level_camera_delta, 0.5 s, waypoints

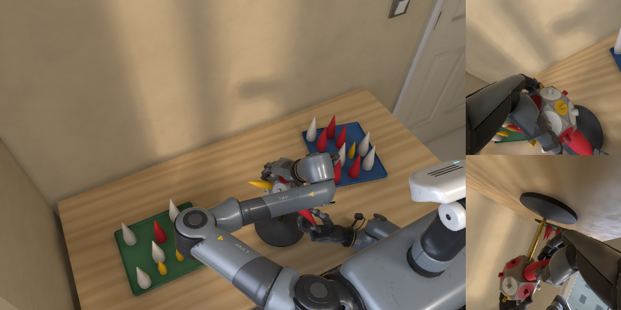R 206 1119 649, -61 -72 32, -77 63 -5, 17, tips 16 29 123, 25 60 124, 6 65 124, -14 42 56. L 131 1006 691, 1 100 0, 70 -1 -71, 96, tips 16 18 120, 29 -106 123, 6 -106 124, -17 -101 122. Base. Camera 1253, -2 78 62, 100 3 0

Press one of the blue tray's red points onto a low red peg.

R498500501500500500485t503528490i499489497m500486495r500500500 L499500500500500500496t498481503i499529504m500521501r500502500 B500500500
